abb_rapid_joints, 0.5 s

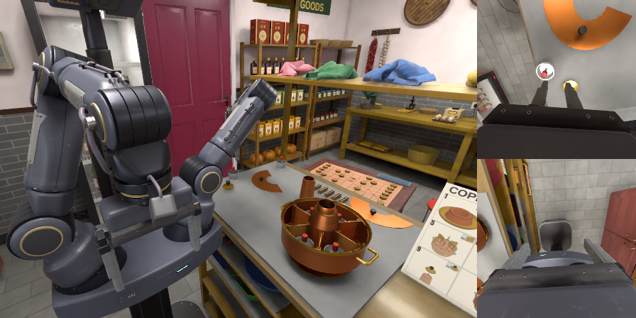R joints 91 -42 99 92 22 84 6, 374 -39 1173, 0 0 -100, 0 -100 0, 110. L joints 91 28 -61 92 45 68 -88, -214 546 1000, 1 0 -100, 96 -29 1, 34. Torso joints 563. Base. Camera 664 -105 1458, -73 56 -40, 61 79 -1
T_ROB_R: MoveAbsJ [91.4,-41.9,99.1,92.0,21.7,84.2,6.4], vmax, fine, tool0;
T_ROB_R: g_MoveTo 110.0;
T_ROB_L: MoveAbsJ [90.5,27.8,-61.1,91.6,44.6,68.5,-88.0], vmax, fine, tool0;
T_ROB_L: g_MoveTo 33.8;
Set_torso [562.6];
Set_base [0.0,0.0,0.0];

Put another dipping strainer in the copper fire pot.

T_ROB_R: MoveAbsJ [91.3,-41.9,99.1,92.1,21.6,84.2,6.4], vmax, fine, tool0;
T_ROB_L: MoveAbsJ [99.0,36.1,-54.9,87.2,50.7,66.1,-93.7], vmax, fine, tool0;
